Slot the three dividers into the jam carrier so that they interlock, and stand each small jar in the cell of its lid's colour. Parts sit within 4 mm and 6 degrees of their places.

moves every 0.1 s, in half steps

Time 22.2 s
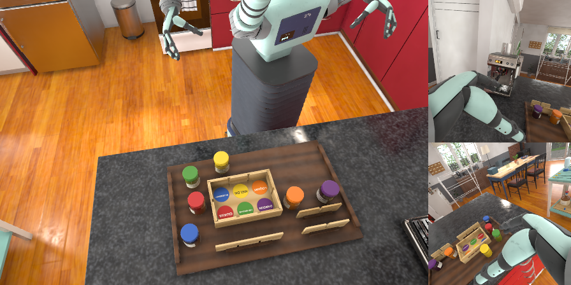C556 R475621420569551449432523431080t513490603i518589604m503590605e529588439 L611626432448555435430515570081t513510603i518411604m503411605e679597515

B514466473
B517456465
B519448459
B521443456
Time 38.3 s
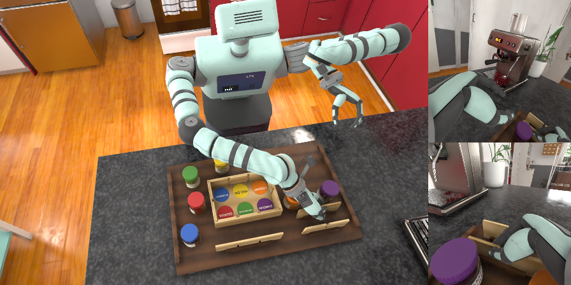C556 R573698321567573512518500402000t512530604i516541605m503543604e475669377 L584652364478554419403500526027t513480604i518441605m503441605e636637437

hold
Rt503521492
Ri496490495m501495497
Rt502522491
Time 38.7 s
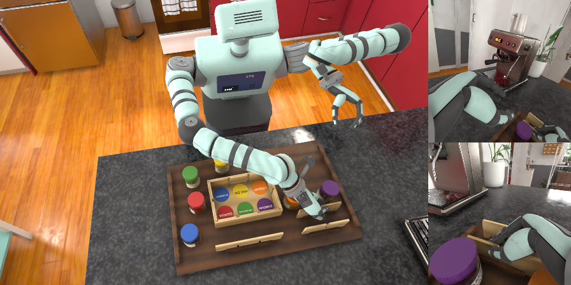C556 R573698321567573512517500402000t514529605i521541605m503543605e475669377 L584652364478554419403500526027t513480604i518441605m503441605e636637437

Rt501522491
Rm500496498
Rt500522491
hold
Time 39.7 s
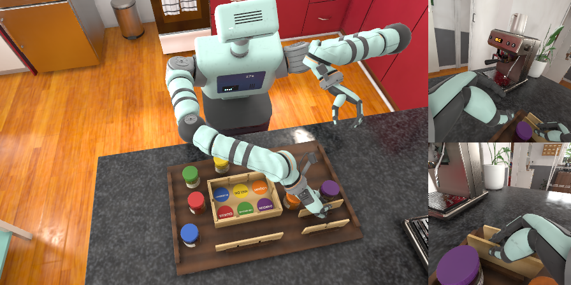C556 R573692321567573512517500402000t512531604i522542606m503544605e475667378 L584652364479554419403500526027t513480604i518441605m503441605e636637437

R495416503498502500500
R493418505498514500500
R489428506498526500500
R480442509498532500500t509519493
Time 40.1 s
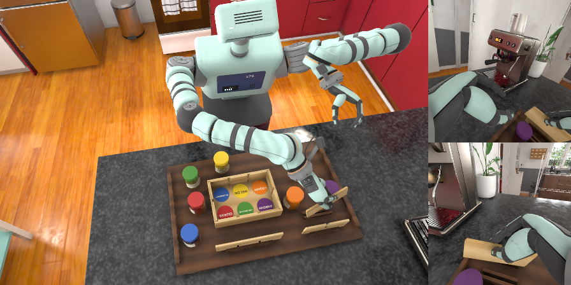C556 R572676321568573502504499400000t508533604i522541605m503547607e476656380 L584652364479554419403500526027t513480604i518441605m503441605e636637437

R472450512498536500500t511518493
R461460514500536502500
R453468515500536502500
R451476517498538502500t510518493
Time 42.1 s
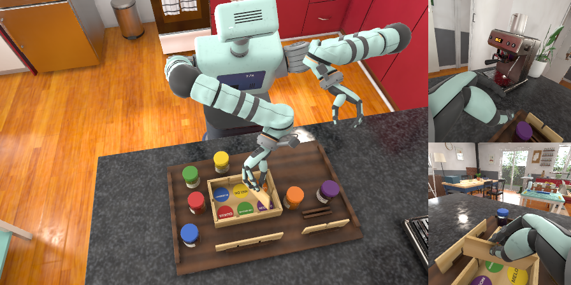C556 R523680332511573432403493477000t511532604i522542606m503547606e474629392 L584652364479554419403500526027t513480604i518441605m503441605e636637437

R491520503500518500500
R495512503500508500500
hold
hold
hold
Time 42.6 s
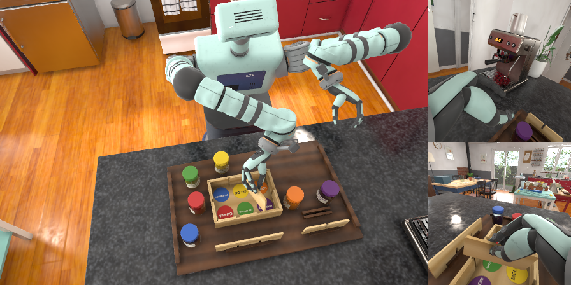C556 R522683332507573432402493482000t511532604i522542606m503547606e477631391 L584652364479554419403500526027t513480604i518441605m503441605e636637437

hold
hold
R498498500
hold
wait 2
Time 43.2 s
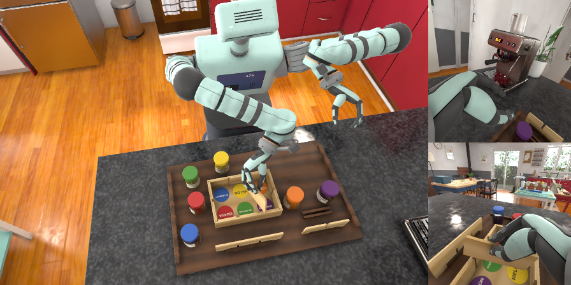C556 R522683331507573432402493482000t511532604i522542606m503547606e477631391 L584652364479554419403500526027t513480604i518441605m503441605e636637437

R498496502507508497500
R498494502513514494500
R498494502515514494500
R498494502515514494500
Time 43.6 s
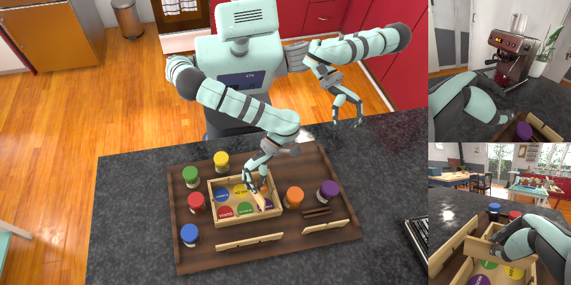C556 R522683331504578437401497490000t511532604i522542606m503547606e479632391 L584652364479554419403500526027t513480604i518441605m503441605e636637437

R498494502515514494500
R496494501515514494500
R496496501515514494500
R496496501515514494500
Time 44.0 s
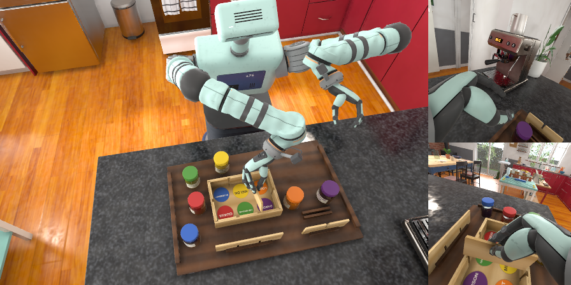C556 R522682332501585447400502501000t511532604i522542606m503547606e482633391 L584652364479554419403500526027t513480604i518441605m503441605e636637437

R496494499515514494500
R496494499515512494500
hold
R497498504502502498500
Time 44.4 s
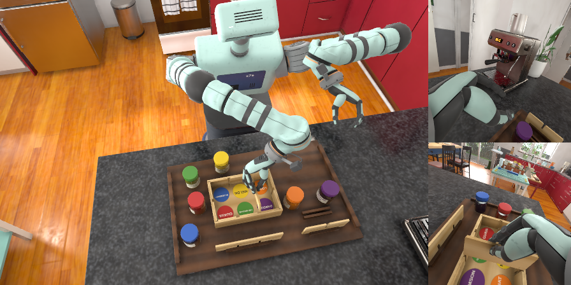C556 R522682331500589455401505509000t511532604i522542606m503547606e485635391 L584652364479554419403500526027t513480604i518441605m503441605e636637437

hold
hold
hold
hold
R499498504497500510500
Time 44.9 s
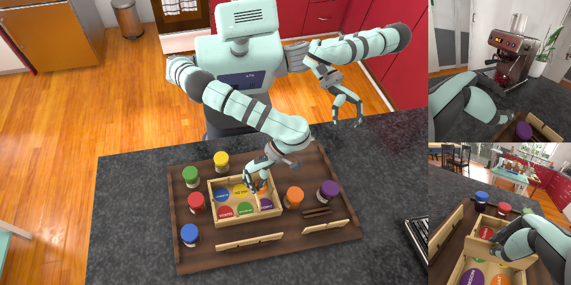C556 R522682331500589455401505510000t511532604i522542606m503547606e485635391 L584652364478554419403500526027t513480604i518441605m503441605e636637437

R501500504493498517500
R503500505494498513500
hold
hold
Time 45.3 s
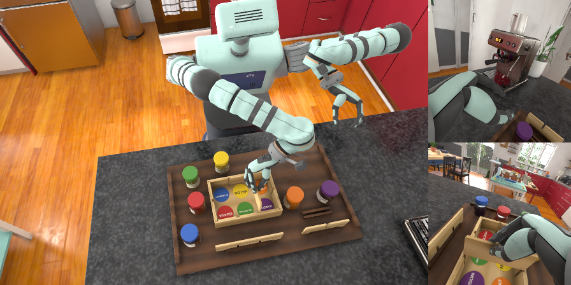C556 R522683332493588452400497509000t511532604i522542606m503547606e489636393 L585652364478554419403500526027t513480604i518441605m503441605e636637437

hold
R496496501
hold
R497498504
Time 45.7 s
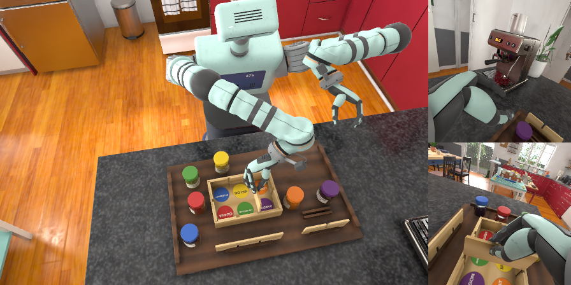C556 R522683332493588452400497509000t511532604i522542606m503547606e489636393 L584652364478554419403500526027t513480604i518441605m503441605e636637437

R497500504498500498500
R496502501
R496504501
R497504506
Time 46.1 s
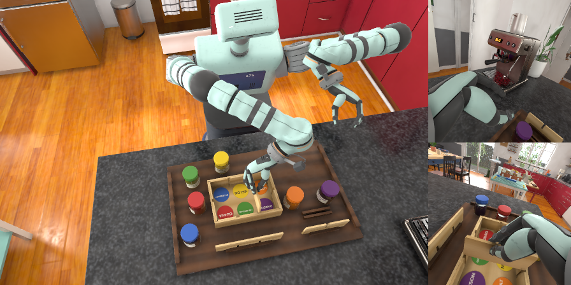C556 R522684332494587452400498509000t511532604i522542606m503547606e488636392 L584652364479554419403500526027t513480604i518441605m503441605e636637437

R497502508
R497502506
R498506502
R498508502
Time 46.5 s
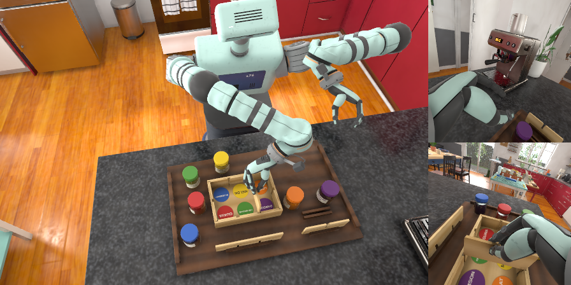C556 R522685332494587452400498509000t512532604i522542606m503547606e488636392 L584652364478554419403500526027t513480604i518441605m503441605e636637437

R498508502
R498506502
hold
hold
hold
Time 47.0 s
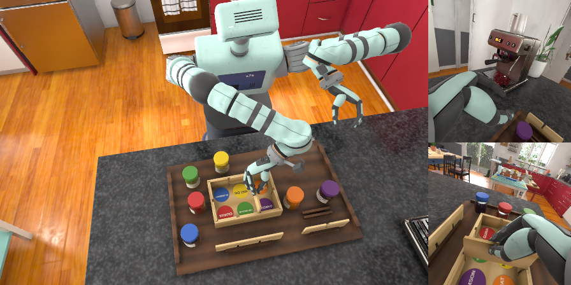C556 R522687332494587452400498509000t513532604i522542606m503547606e488637391 L584652364478554419403500526027t513480604i518441605m503441605e636637437

R498502502
R497508504498500500500
R497510504
R495510503498500500500
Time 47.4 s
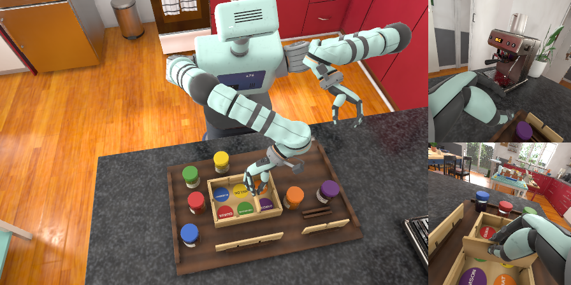C556 R522688332494587451400498509000t515532604i522543606m503547606e488638391 L584652364478554419403500526027t513480604i518441605m503441605e636637437

R497510504
R498512502498500500500
R498512502
R497512504498500500500
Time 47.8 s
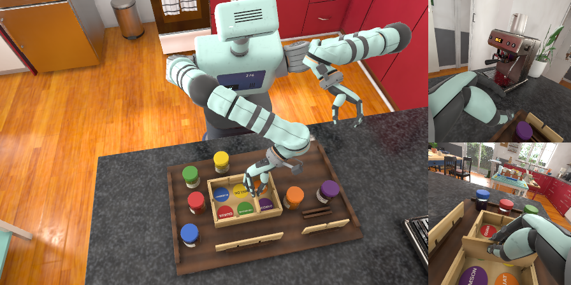C556 R522690332494586450400498508000t516532605i522543606m503546606e487639390 L584652364478554419403500526027t513480604i518441605m503441605e636637437

R497512504
R498514502
R498514502
R498512502
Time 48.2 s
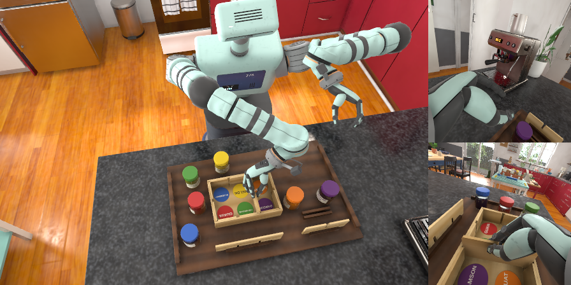C556 R522693332494586449400498508000t516532605i522543606m503546606e487640389 L584652364478554419403500526027t513480604i518441605m503441605e636637437

R496512499
R496512499
R498512500
R498514500
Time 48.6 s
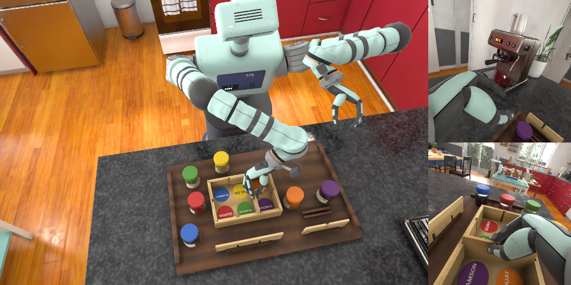C556 R522696332494586449400498508000t516532604i522543606m503546606e487641389 L584652364478554419403500526027t513480604i518441605m503441605e636637437

R496512499
hold
R498502500
hold
R496502499
Rt503514495i496491497m500494498
R496500499t501505499i499497499m500498499
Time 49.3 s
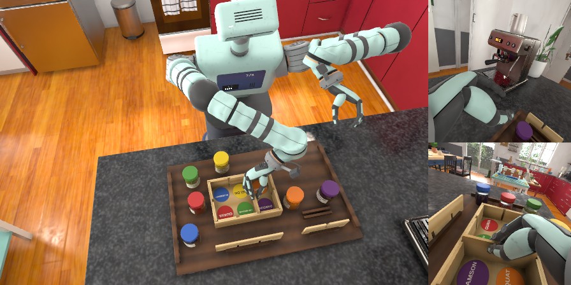C556 R522697332494586449400498508000t516532604i523543606m503547607e487642388 L584652364478554419403500526027t513480604i518441605m503441605e636637437

R496496499t500499500i500501500m500501500
Rt500499500
R498496500t500499500i500502501m500502500
R498494502t500498500i500502501m500503500
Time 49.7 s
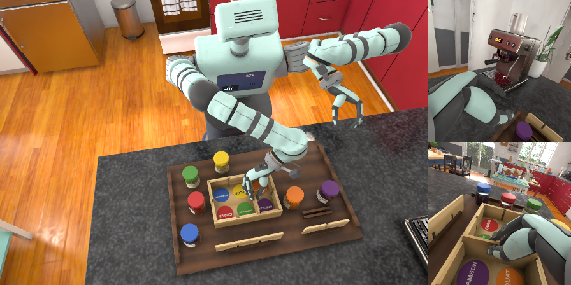C556 R522696332494586449400498508004t516530605i523545606m503548607e487642388 L584652364478554419403500526027t513480604i518441605m503441605e636637437

R497490504t500495499i501506499m500506499
R497476504t499489499i499512499m500510499
R498460502498498500500t498488500i498515500m500510499
R500458500498488500500t498492500i496512499
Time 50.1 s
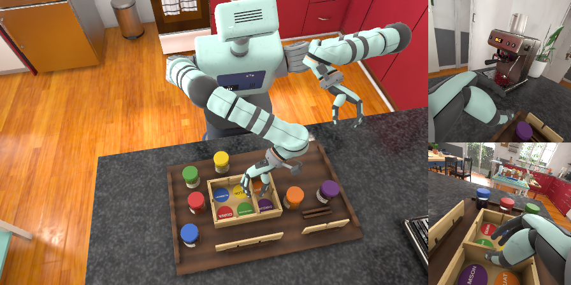C556 R522691332495585448400498507025t515520604i522557606m503558605e487639390 L584652364478554419403500526027t513480604i518441605m503441605e636637437

R504462499498476498500t498498500i496505500e478484499
R511466494499468496500i497501499e473490494
R518468489497464495500
R524472485497464495500
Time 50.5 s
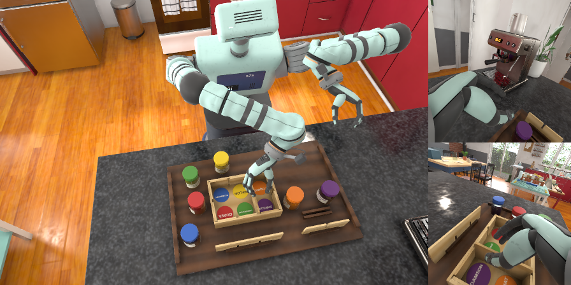C556 R526684330510585448402500482028t513519604i518560605m503560605e481635390 L584652364478554419403500526027t513480604i518441605m503441605e636637437

R529476484497464495500
R531482484497464495500
R531484484497464495500
R529488482497464495500
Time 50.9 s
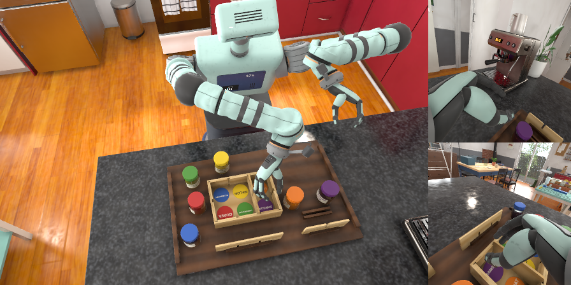C556 R534681326526583451410502456028t513519604i518560605m503560605e477635389 L584652364478554419403500526027t513480604i518441605m503441605e636637437

R531490480497464495500
R533490481497462495500
R531492480497462495500
R531494480495464495500m501499500
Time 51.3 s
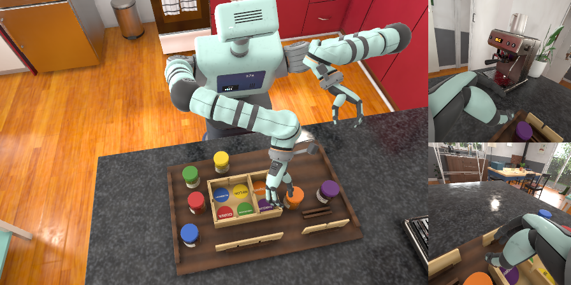C556 R542679321541581459426503433028t513519604i518560605m503560605e474638386 L584652364478554419403500526027t513480604i518441605m503441605e636637437

R531496480497464495500
R531496480497464493500
R533498481497464493500
R533500481497464495500
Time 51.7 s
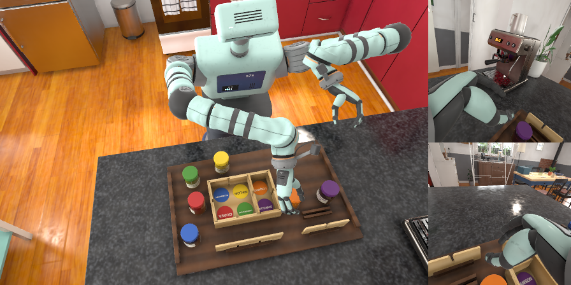C556 R551679317553579470447504415027t513519604i518560605m504559605e472643383 L584652364479554419403500526027t513480604i518441605m503441605e636637437

R533502481497462495500
R533504481497464493500
R532506478497464493500
R532508478497464495500
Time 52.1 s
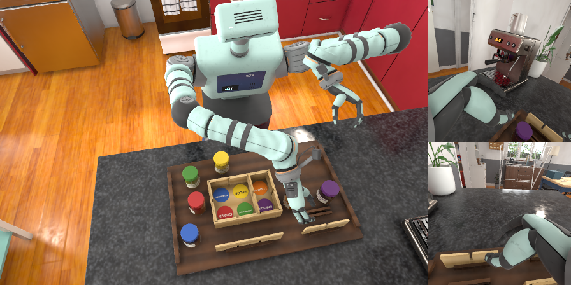C556 R558681312562577485472504404027t513519604i518560605m504559605e473651381 L584652364479554419403500526027t513480604i518441605m503441605e636637437

R531510480497464495500
R531514482497464495500
R531516482497464495500
R524520485497466493500
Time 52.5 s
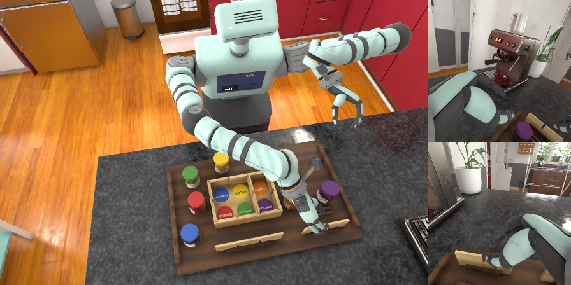C556 R566684308566575501500502400027t513519604i518560605m504559605e479659380 L584652364479554419403500526027t513480604i518441605m503441605e636637437

R518524489497468493500
R509522493497476495500
R502516500496484497500
R497508504498492500500
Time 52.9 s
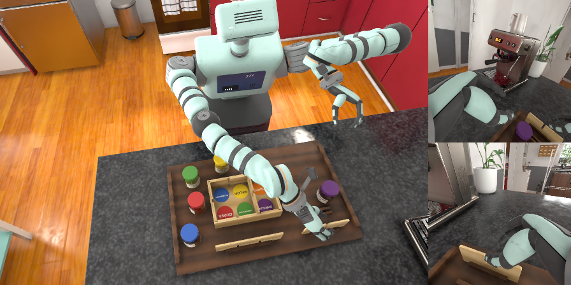C556 R568689306567574511516500401027t513519604i518560605m504559605e486666381 L584652364479554419403500526027t513480604i518441605m503441605e636637437

hold
hold
hold
hold
R495496507
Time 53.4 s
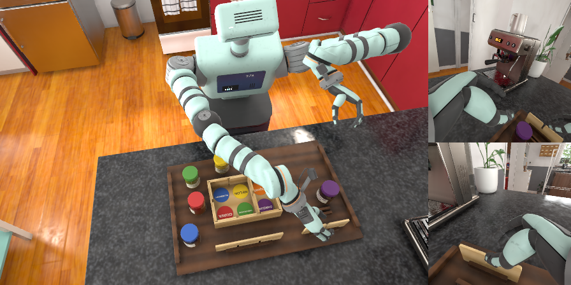C556 R569689307567574511516500401027t513519604i518560605m504559605e487667381 L584652364478554419403500526027t513480604i518441605m503441605e636637437

R495496509
hold
R495496507
hold
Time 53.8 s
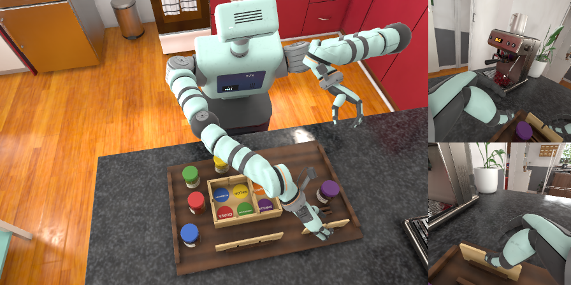C556 R568689307567574511516500401027t513519604i518560605m504559605e485666381 L584652364478554419403500526027t513480604i518441605m503441605e636637437

hold
R497520508500498498500t500504500i500496500m500495500
R499542508
R497542506t500504500i500496500m500495500
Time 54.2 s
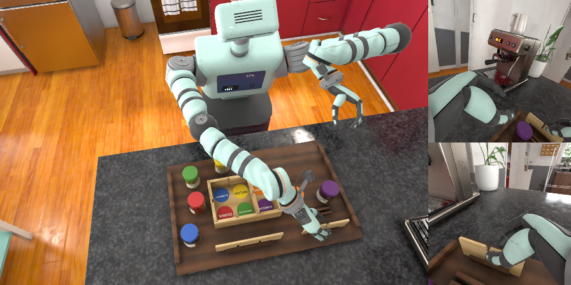C556 R569695308567573512517500401021t513522604i518557605m504555605e484669380 L584652364478554419403500526027t513480604i518441605m503441605e636637437

R497528506t500504500i500495500m500495500
R497512506m500495500
Rt500503500i500495500m500495500
Rt500504500i500495500m500495500
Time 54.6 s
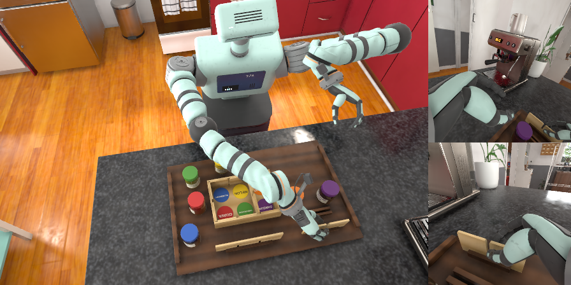C556 R569698308567573512517500401012t513526604i518552605m504550605e483672380 L584652364478554419403500526027t513480604i518441605m503441605e636637437

Ri500495500m500495500
Rt499504500i500495500m500495500
Rt499504500i500495500m500495500
Rt500504500i500495500m500495500
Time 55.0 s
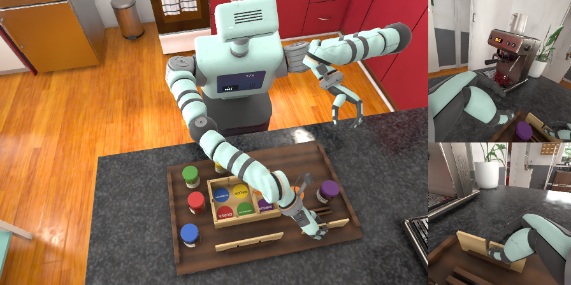C556 R569698308567573512517500401003t513529605i518546606m504545606e484672380 L584652364478554419403500526027t513480604i518441605m503441605e636637437

Rt500499500i500495500m500499499
Rt501507498i499496498m500497498
Rt501515494i499492495m500495496
Rt502521491i499490494m500493496
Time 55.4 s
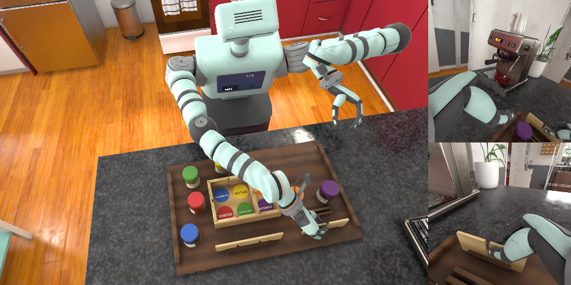C556 R569698308567573512517500401001t513531604i518544605m504544605e484672380 L584652364478554419403500526027t513480604i518441605m503441605e636637437

Ri499490495
R495496505
Rt502518493m500492497
Rt503517493i498489495
Rm501492496
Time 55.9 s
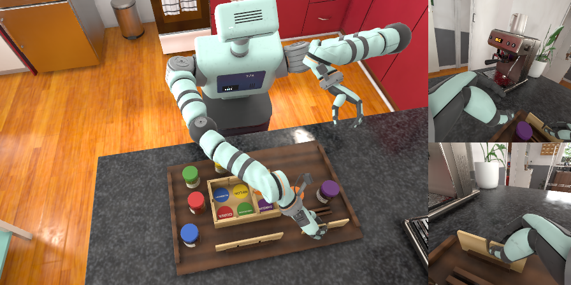C556 R569698308567573512517500401000t513532604i517544605m502544606e483672379 L584652364478554419403500526027t513480604i518441605m503441605e636637437

hold
hold
hold
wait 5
R495478505
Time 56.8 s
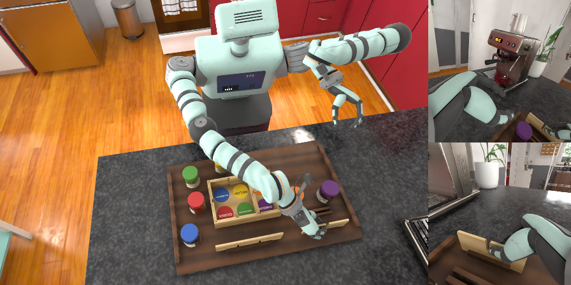C556 R569698308567573512517500401000t513532604i516544604m504544605e483672379 L584652364478554419403500526027t513480604i518441605m503441605e636637437

R495460505500502500500
R486450510498514500500
R475450516498526502500
R460454524500532502500
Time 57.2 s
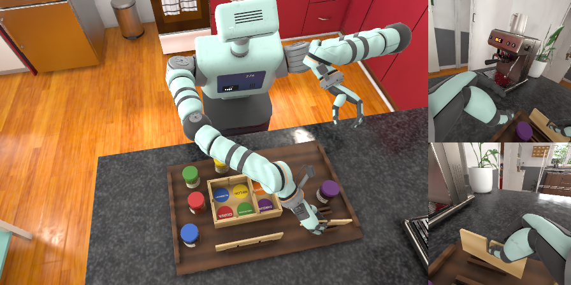C556 R566689309568574504507499400000t514532604i516544605m504543605e478665379 L584652364478554419403500526027t513480604i518441605m503441605e636637437

R451462527500536500500e442458495
R447468528498538500500
R445472528498536500500
R445476530500536502500
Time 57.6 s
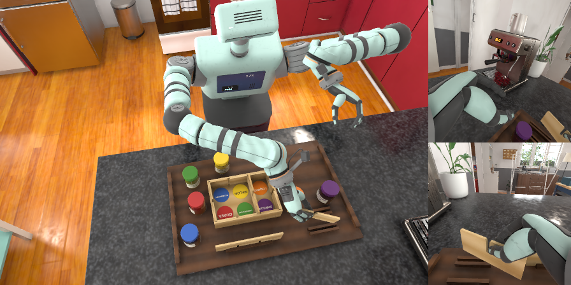C556 R557683313567573487483498402000t514532604i516544605m504543605e465654379 L584652364478554419403500526027t513480604i518441605m503441605e636637437

R443478530500538502500
R443480530500538502500
R443482530500538502500
R443484530500536502500
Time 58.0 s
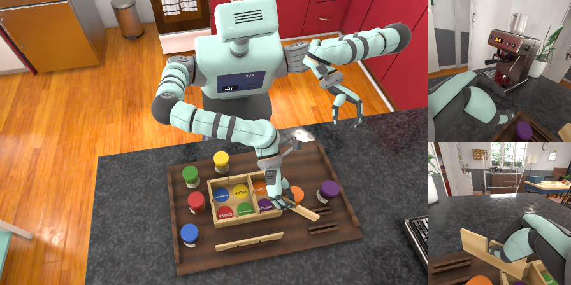C556 R543679319559573466453497412000t514532604i516544605m504543605e459645382 L584652364478554419403500526027t513480604i518441605m503441605e636637437

R443488530502536502500
R443490528502538502500
R443490528500538502500
R443492530500538502500
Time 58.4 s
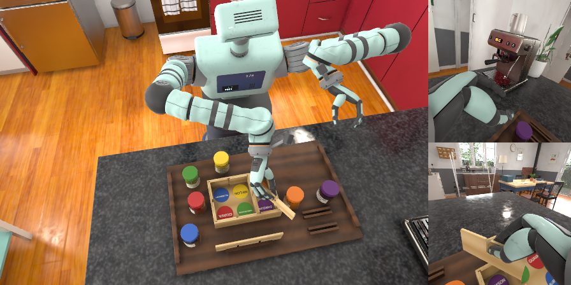C556 R530677324547573451431496428000t514532604i516544605m504543605e456637385 L584652364478554419403500526027t513480604i518441605m503441605e636637437

R443494530500538502500
R443496528500538502500
R445498528502538502500
R445502528502538502500
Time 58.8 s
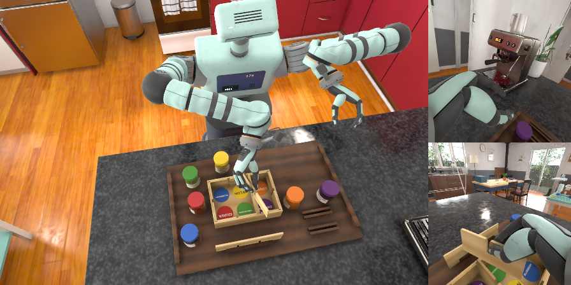C556 R517676330531573439413495450000t514532604i516544605m504543605e455631389 L584652364478554419403500526027t513480604i518441605m503441605e636637437

R445508528500538502500
R452514525500536502500
R458520522502534502500e521490505
R473522516502526502500e526496502
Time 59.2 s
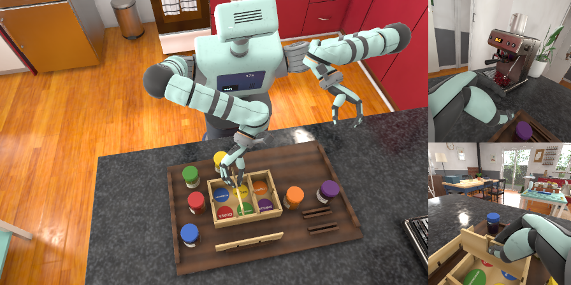C556 R506680334513573433403494475000t514532604i516544605m504543605e457627391 L584652364479554419403500526027t513480604i518441605m503441605e636637437

R487520508500518502500
R495512505
R498502502500504500500
hold
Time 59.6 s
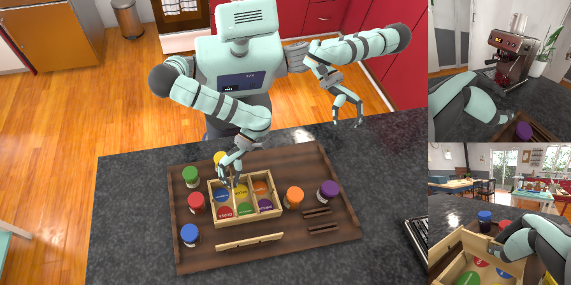C556 R505683335506573432402493483000t514532604i516544605m504543605e460628391 L584652364478554419403500526027t513480604i518441605m503441605e636637437

R497496504
R497496504500498500500
R496498499502494500500
R496498497504490501500
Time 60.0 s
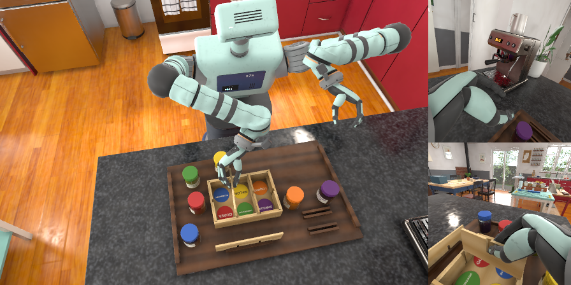C556 R504683335508573432402493481000t514532604i516544605m504543605e459628391 L584652364478554419403500526027t513480604i518441605m503441605e636637437

R496498497504488503500
R494498499504488503500
R496496501502492500500
R498496502
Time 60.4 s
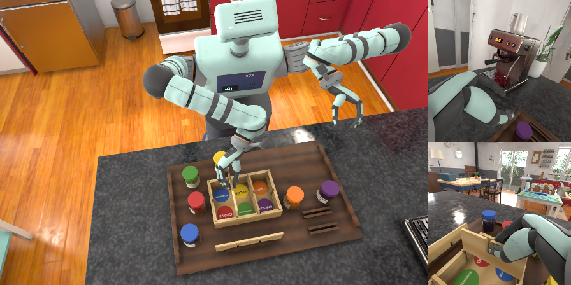C556 R504683335511575435404492474000t514532604i516544605m504543605e456628391 L584652364478554419403500526027t513480604i518441605m503441605e636637437

hold
hold
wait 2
R498498500
hold
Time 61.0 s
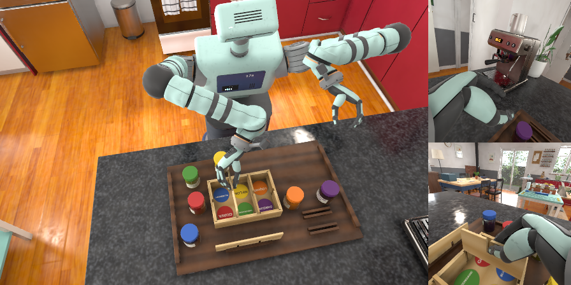C556 R504683334512575435404492474000t514532604i516544605m504543605e456628391 L584652364479554419403500526027t513480604i518441605m503441605e636637437

hold
R500496502
hold
R498496502
hold
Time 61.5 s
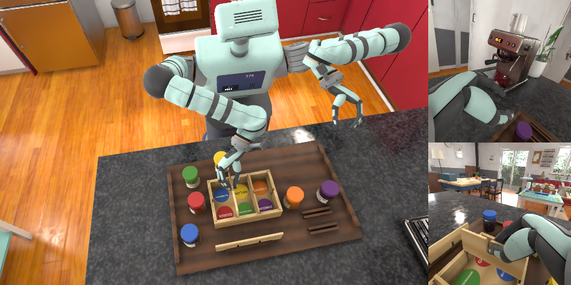C556 R504683334512575435404492474000t514532604i516544605m504543605e457628391 L584652364478554419403500526027t513480604i518441605m503441605e636637437

R495496503500498500500
hold
R497498504
R497502504
